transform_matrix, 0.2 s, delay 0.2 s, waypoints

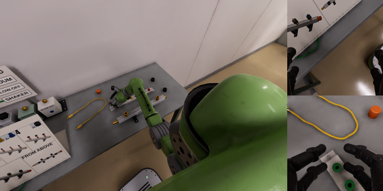R 603 -166 67, 45 52 -73, 75 -66 0, 28, tips 18 -22 147, 18 22 147, -18 22 147, -18 -22 147. L 347 431 109, 50 -35 -79, -73 -66 -18, 126, tips 18 74 147, 18 -74 147, -18 -74 147, -18 74 147. Base. Head -37 52. Camera 94 -45 749, 49 -37 -79, -60 -80 0
right matrix: 0.484 0.752 0.447 0.603 0.548 -0.659 0.515 -0.166 0.682 -0.004 -0.731 0.067; gripper: 0.028; thumb: 0.018 -0.022 0.147; index: 0.018 0.022 0.147; middle: -0.018 0.022 0.147; ring: -0.018 -0.022 0.147
left matrix: 0.457 -0.733 0.504 0.347 -0.669 -0.657 -0.347 0.431 0.586 -0.179 -0.791 0.109; gripper: 0.126; thumb: 0.018 0.074 0.147; index: 0.018 -0.074 0.147; middle: -0.018 -0.074 0.147; ring: -0.018 0.074 0.147
base: 0.000 0.000 0.000
head: -0.648 0.905

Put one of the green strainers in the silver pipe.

right matrix: 0.483 0.748 0.455 0.602 0.546 -0.663 0.511 -0.166 0.685 0.002 -0.729 0.049
left matrix: 0.456 -0.732 0.505 0.347 -0.670 -0.657 -0.347 0.432 0.586 -0.180 -0.790 0.108
base: 0.000 0.001 0.001
